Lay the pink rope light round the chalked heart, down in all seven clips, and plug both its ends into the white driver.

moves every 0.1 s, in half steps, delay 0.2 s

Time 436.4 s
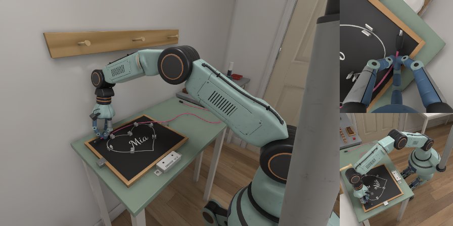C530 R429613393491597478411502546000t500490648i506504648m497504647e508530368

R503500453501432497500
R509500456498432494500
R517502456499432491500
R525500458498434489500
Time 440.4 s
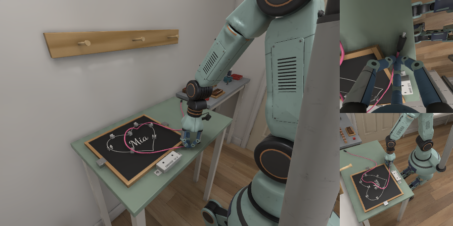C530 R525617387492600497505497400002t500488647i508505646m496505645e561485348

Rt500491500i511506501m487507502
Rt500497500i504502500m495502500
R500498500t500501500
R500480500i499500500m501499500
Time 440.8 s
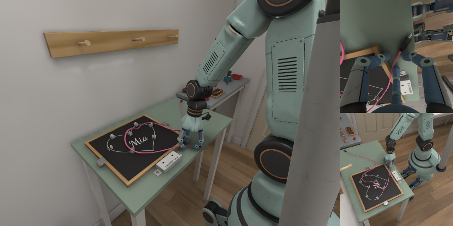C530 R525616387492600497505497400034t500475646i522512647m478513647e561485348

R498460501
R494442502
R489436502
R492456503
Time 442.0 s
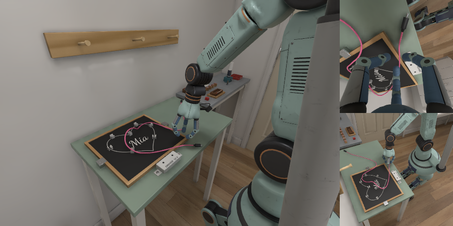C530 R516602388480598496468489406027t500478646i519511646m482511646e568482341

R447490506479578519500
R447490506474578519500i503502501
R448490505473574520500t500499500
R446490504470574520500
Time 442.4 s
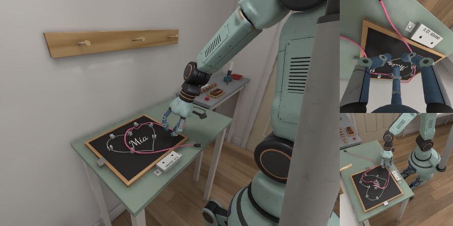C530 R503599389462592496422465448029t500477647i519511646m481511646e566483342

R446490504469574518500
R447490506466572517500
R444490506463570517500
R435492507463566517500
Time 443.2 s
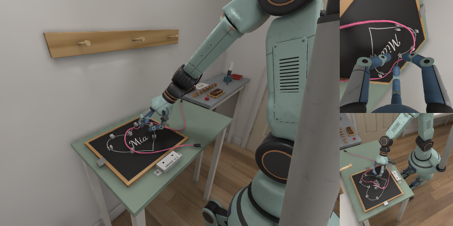C530 R472596392439579499429446546030t500477647i520512646m480511647e558486350

R477502501
R497498499501498502500
hold
R498500501t500504500i496498500m503498500
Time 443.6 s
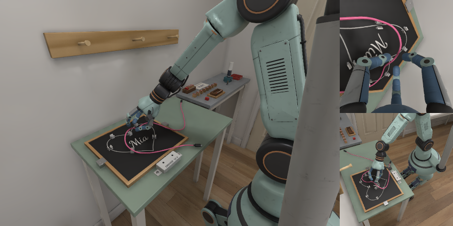C530 R467596392438578498430445546030t500477647i520512646m480511647e553488353

R493508500t500508497i490494496m510494496
R487516502t500503500i497498500m503498500
R484518501t500510496i488493494m512493494
R488514500t500498501i502501501m498501501
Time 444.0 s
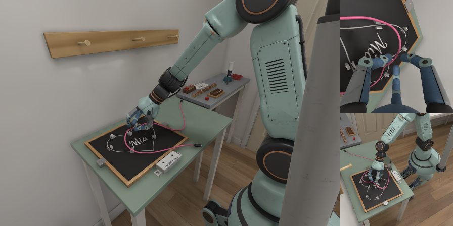C530 R465598393438578498430445545017t500483645i514508645m486508645e551489354

R493508500i503502502m497502502
R496504501
Rt500498501
hold
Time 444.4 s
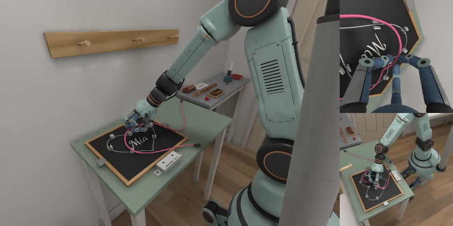C530 R463600393438578498430445545020t500481646i516509646m484509646e549490356

hold
R499502498t500504500i496497500m505497500
R497502499
Rt500504500i496497500
Rt500504501i495497500m505497500
Rt500504500i495498500m505497500
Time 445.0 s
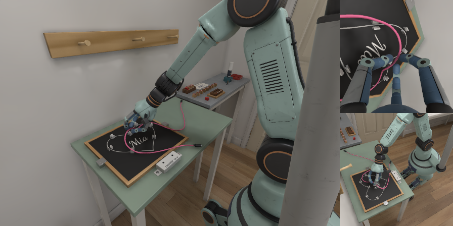C530 R463600393438578498430445545014t500484646i513507647m488507647e549491356

Rt500505500i495498500m505497500
Rt500506499i495497499m506497499
Ri494496499m506496499
Rt500507499i494496499m507496499
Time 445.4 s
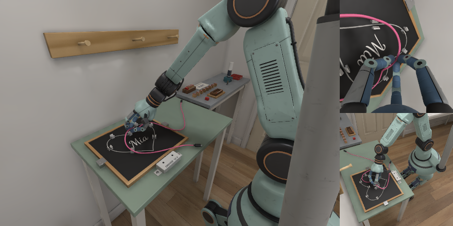C530 R463600393438578498430445545006t500488648i509506648m491505648e549491356

Rt500502499i493496499m503498499
Rt500508496i491494495m510494494
Rt500519490i478487485m523487484
Rt500528483i469482473m532481473
Rt500529481i467481469m535480469
R500500500500498500500i467481470
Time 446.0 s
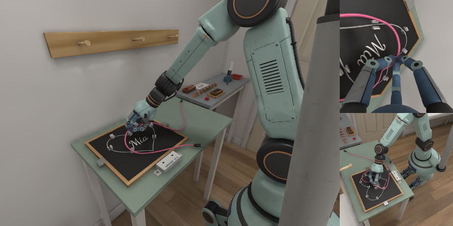C530 R463600393438578498430445545001t500490648i507504648m493504648e549491356

R485504495497488495500m532480471
R467508490493474490500
R458512487493466486500
R458514487495464482500
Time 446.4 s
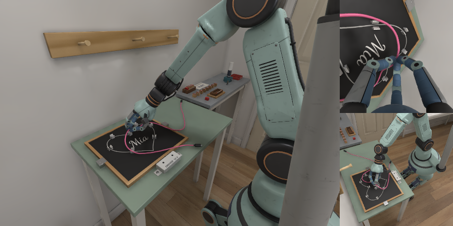C530 R461600392440580493426447541000t500491647i506505648m496504647e546493358

R458512487500464478500
R457510485506464477500
R459512484510466475500
R459512484513468472500
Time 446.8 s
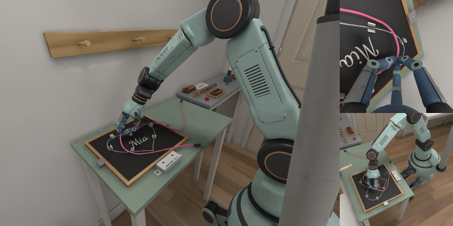C530 R452603388457587478410461520000t500491647i506504648m496504647e535500363

R459512484519472471500
R457512482525474469500
R456512481530478469500
R457510482534482471500
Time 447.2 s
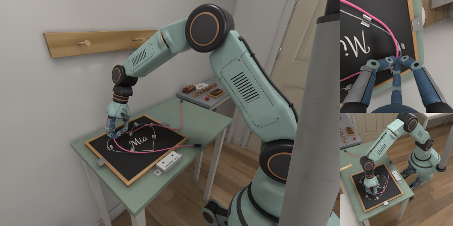C530 R444606385482597482402481495000t500491647i506504648m496504647e522509362

R473506489524488482500
R491502497510496493500
R500500500
hold
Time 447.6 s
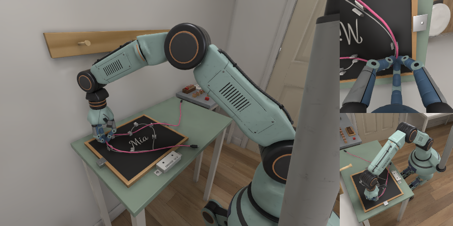C530 R437608382500600499402500482000t500491647i506504648m496504647e513516358

hold
R503504505
R505508508
R506516506
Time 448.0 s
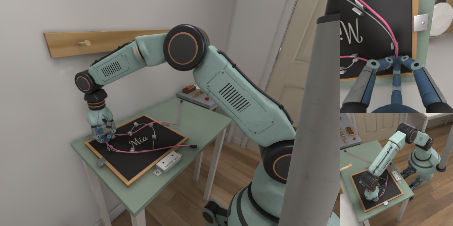C530 R437608382500600500402500482000t500491647i506504648m496504647e514516358

R504524502
R500524500
R500520500
R499514498
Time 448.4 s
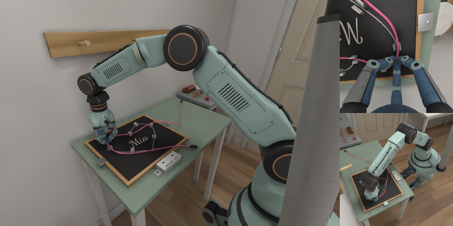C530 R438612384500600500402500483000t500491647i506504648m496504647e513517358

R499508498
R499506498
hold
hold
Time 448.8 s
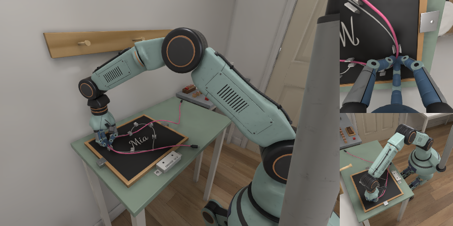C530 R438614384500600500402500483000t500491647i506504648m496504647e512518359

R499504498t500524485i471483475m528482475
Rt500510492i486491487m513491488
R499502498t500494498i505502497m493502497
Rt500488500i512506499m486507500
Rt500487501i513506500m484506500
R500500500m486506501
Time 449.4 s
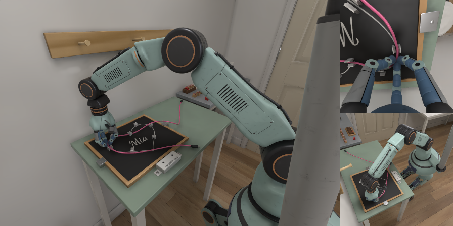C530 R438614383500600500402500483008t500486645i510506645m492506645e512518359

Rt500497501i504502501m495502501
R500498500t500501500m499500501
R501484497500506500500m502499501
R503470493500514500500t500507497i493496497m507496497
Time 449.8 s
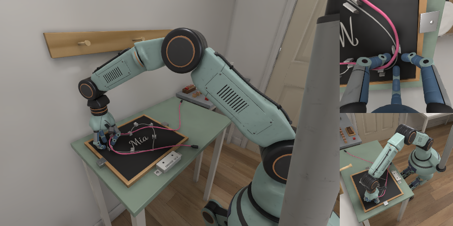C530 R438614383500600500402500483029t500477647i519511646m480511646e512518358

R508476483500528500500t500501500i499500500m501500500
R512490475502542499500
R514498470502550499500
R512500471500548500500
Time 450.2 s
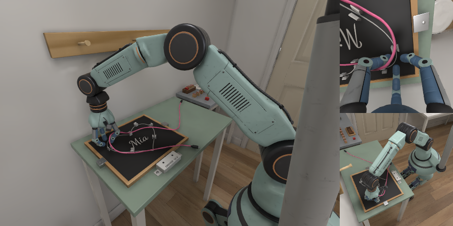C530 R439610381500600500400500498021t500481646i516509646m484509646e515514357

R508508483500528500500i501500500
R504520495500510500500
R500522500500500500500
R498516501500496500500
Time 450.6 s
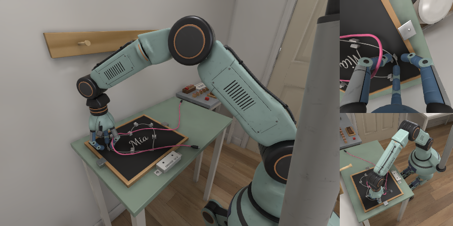C530 R441611376500600500403500525025t500480647i518510647m482510647e516512355

R500508500
hold
hold
hold
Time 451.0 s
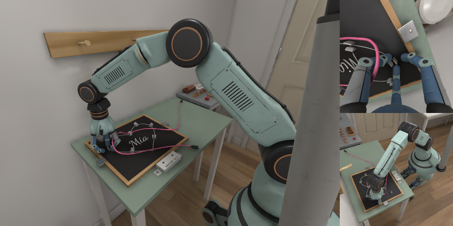C530 R441614376500600500403500524025t500480647i518510646m482510647e515513355

R500490500t500488500i510506500m490506500
R503480501i511506500m489506500
R511476502t500490500
R517476504t500496500
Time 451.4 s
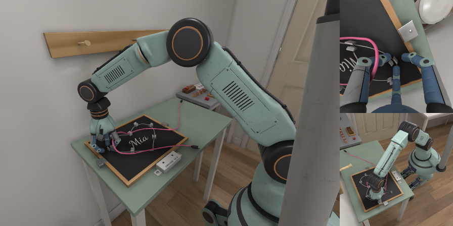C530 R441612376500600500403500524040t500471647i524514646m476514647e516512355

R522474505
R525470505
R523464506
R519460504
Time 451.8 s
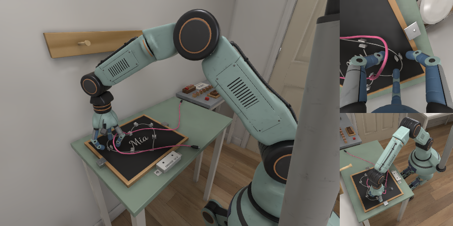C530 R446606377500600500403500524050t500467647i529516646m471516647e521507355

R516462502
R511466502
R506474501
R503480501
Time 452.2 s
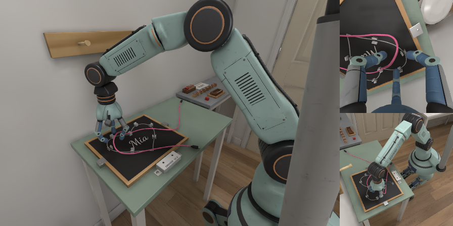C530 R450597378500600500403500524050t500467647i529516646m471516647e525503354

R500490500
hold
hold
R502502499502500499500t500512500i490494500m510494500
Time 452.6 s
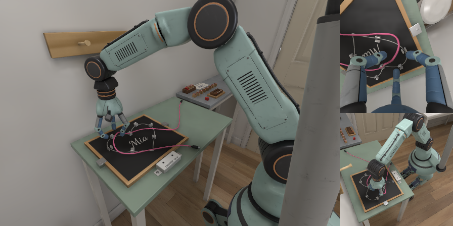C530 R450595378500600500403500524050t500467647i529516646m471516647e526502354

R502504499504498499500
R502504499504498499500t500512500i489494500m511494500
R502504499504498499500t500505498i494497498m507496498
R502504499504498499500t500515493i481490490m519489490
R502504499504498499500t500505498i494497497m507496497
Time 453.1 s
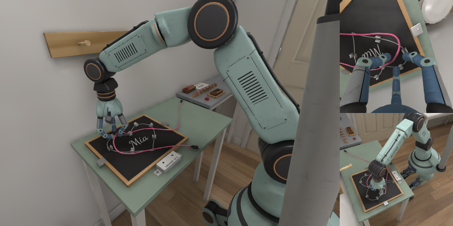C530 R450596378500600503403500523027t500480647i519511647m481511647e526502353

R503502501t500512495i486492492m514492492
R503502501502500499500t500492504i509505505m492505505
Rt500497502i503502503m497502502
Rt500500501i500500501m502499500
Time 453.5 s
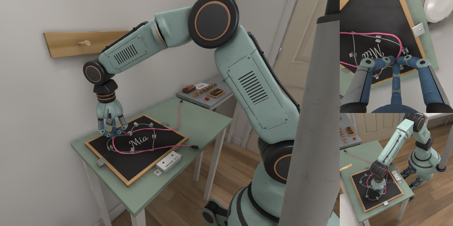C530 R451597378501600506402500522004t500488643i507504641m492505642e526502353

Rt500496502i505503503m495503503
hold
Ri506503503
Rm497502501
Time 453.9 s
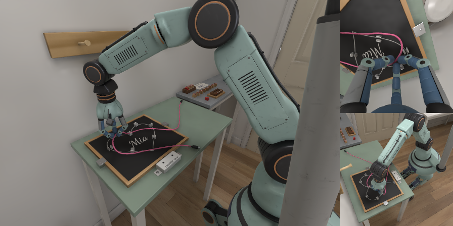C530 R451597378501600506402500522013t500484646i512507645m488507645e526502353

hold
Rt500506500i496498500m505497500
Rm505497500
R500502500t500506500i496498500
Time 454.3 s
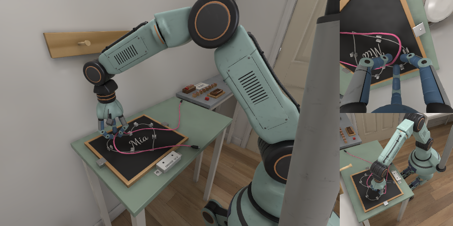C530 R451597378501600506402500522022t500481647i516509646m484510647e526502353

Rt500506500i496497500m505497500
Rt500506500i496497500m505497500
Rt500506500i495497500m505497500
Rt500507499i494497499m506496499
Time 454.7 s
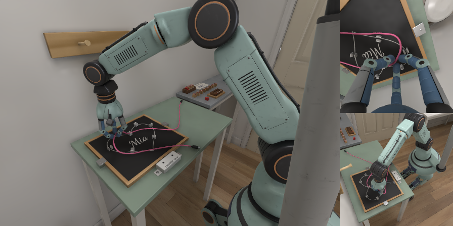C530 R451597378501600506402500522008t500489648i512507647m490506647e526502353

Rt500508499i493496499m507496499
Rt500507497i492495496m507496496
Rt500517491i479487487m520488487
Rt500527483i468481475m531482475
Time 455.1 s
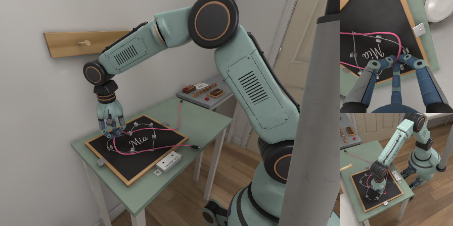C530 R451597378501600506402500522006t500491649i512507649m491506649e526502353

Rt500529480i465480470m534480470
Rm533481471
hold
Rt500524483i468481472
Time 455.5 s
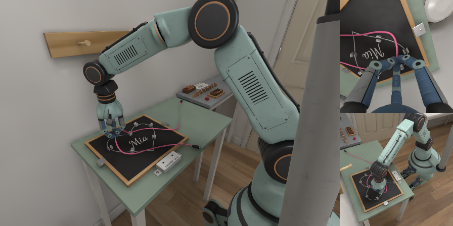C530 R451597378501600506402500522000t500497646i508505647m496506647e526502353

R498502501
R483512506500498500500
R462524515500496500500
R452532522497482499500
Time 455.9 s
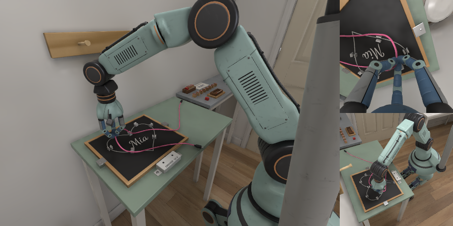C530 R450598378501600506402500521000t500497646i508505647m497507647e525503353

R457536521493466500500
R464536518491456501500
R472534516492452503500
R483522511497466502500
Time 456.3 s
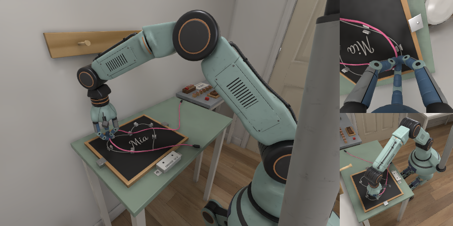C530 R440605382501600502400501499000t500497646i508505647m497506647e516513357

hold
hold
R500500500500500500500
hold
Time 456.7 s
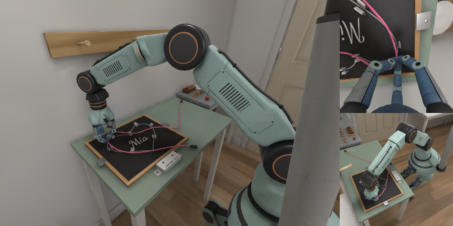C530 R438608384500600500401500484000t500497646i508505647m497506647e514515358

hold
R499500498500512500500
R499504498500526500500
R501510497503526505500
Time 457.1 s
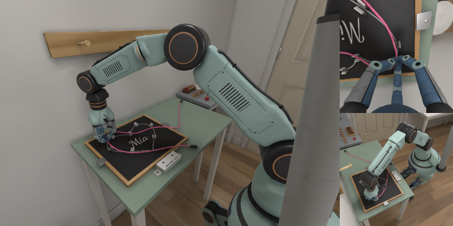C530 R438608384500600500401500485000t500497646i508505647m497506647e514516358

R501516497507518507500
R503518498509510511500
R503518498511504514500
R503514498511502514500
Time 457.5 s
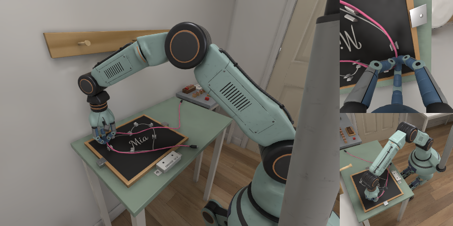C530 R438611383495600504400495502000t500497646i508505647m497506647e515514357

R501510497509500511500
R502508496507498507500
R504504495
R505502497500500500500
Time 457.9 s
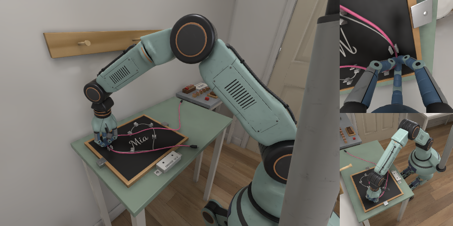C530 R438614383487598512401487502000t500497646i508505647m497507647e518510355

R505502497
R505502497
hold
hold
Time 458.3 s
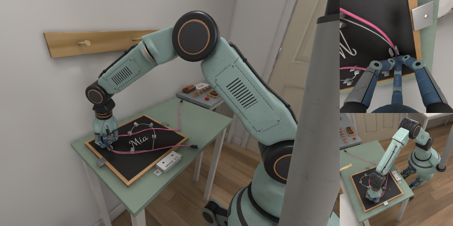C530 R439614382487598512401487502000t500497646i508505647m497507647e519509355

hold
R498500501t500522485i470482474m527480475
Rt500508493i482489486m514488487
R497500502t500489499i502501496m494500497
R498500504t500482500i512507499m483506500
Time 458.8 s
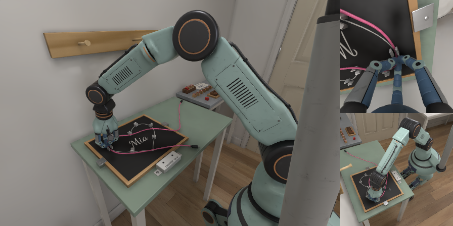C530 R439614382487598511401487502000t500496645i508505647m497506646e519510355

R498500504t500479502i514509500m480507501
R497498502t500483502
R497496502t500492501i505503501m494503501
R497496502499500498500
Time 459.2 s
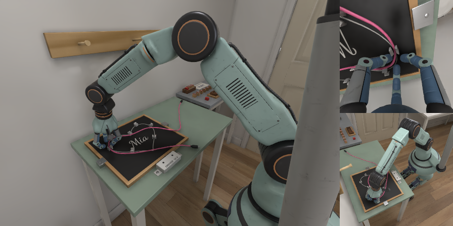C530 R438614383487598511401487502031t500476646i520512646m480511646e518510355

R496486505493500493500t500501500m501500500
R496476505489502486500t500502500
R495468503485502484500t500503500
R497466502486500485500
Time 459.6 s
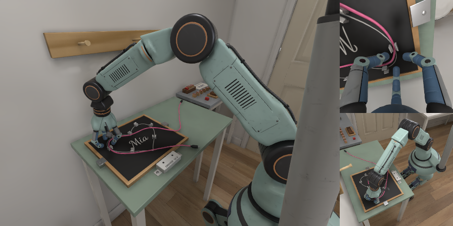C530 R438610384494600505400494503034t500474647i521512646m479512646e517512356

R498478501491500489500
hold
R500500500
hold
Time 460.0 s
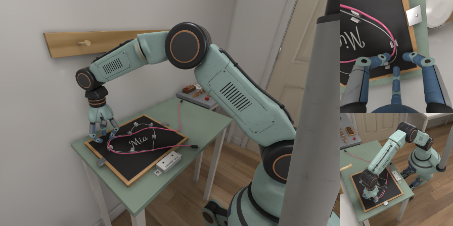C530 R438606384500600500400500503033t500476647i521512646m479512646e514515358

R502500499500504500500t500503500i497498500m503498500
R507508486500520500500t500508497i490494496m510494496
R513514472500538500500t500502500i497498500m503499500
R515516469503548501500t500509497i488493495m512493495
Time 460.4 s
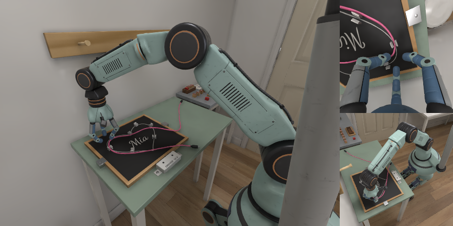C530 R438606382500600500400500510026t500479646i518511646m482510646e515514357

R516516470503548501500t500498501i501501501m499501501
R510516482500530500500i503502502m497502502
R503516493500506500500t500495502
R501514497500486500500m496502502
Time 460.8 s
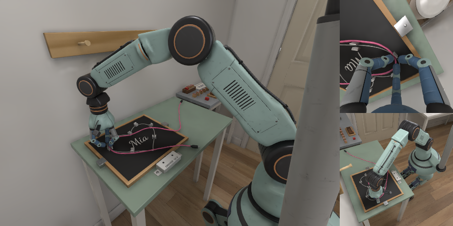C530 R441610377500600500408500539018t500481645i514508645m486508645e516512355

R499510496498474501500
R499508496497476499500
R499508498499484498500
R500506500
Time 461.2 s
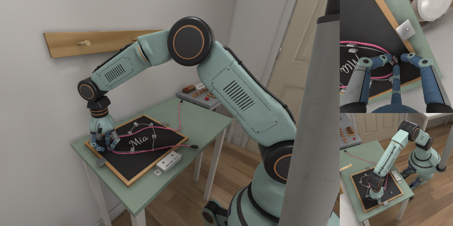C530 R441612376500600500403500526025t500479647i518510647m482510647e515513355

R500506500
hold
hold
R503478498500488500500m499501500
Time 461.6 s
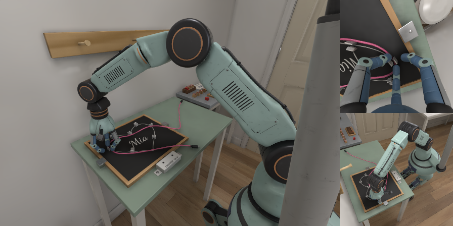C530 R441613376500600500403500524025t500479647i518510647m482510646e515513355

R508458497500472500500
R514464496499450503500
R520484494499432503500
R523496492501424502500
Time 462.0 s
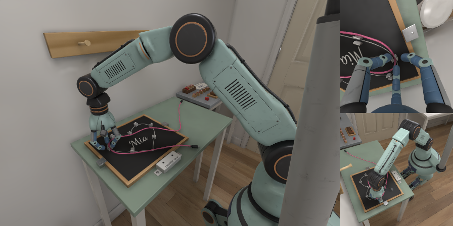C530 R443607375499600500400499496026t500479647i518510647m482511646e518509354

R523498492501420502500
R523498492501420502500
R524500494501420502500
R523500492501422502500
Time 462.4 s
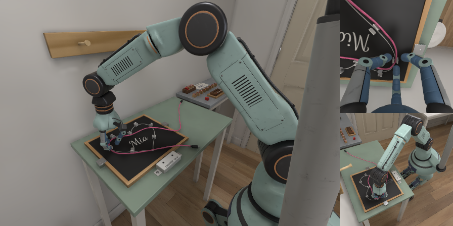C530 R449607373497600501420498440026t500479647i518510647m481511646e523505353

R523500492503422501500
R523498492504418502500
R526502493503420501500
R532514491501426497500
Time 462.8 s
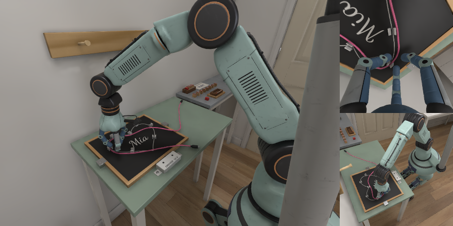C530 R454607372495600501468500405026t500479647i518510647m481511646e527501352

R536524489499440496500
R523516492499466496500
R509504496501488497500
hold
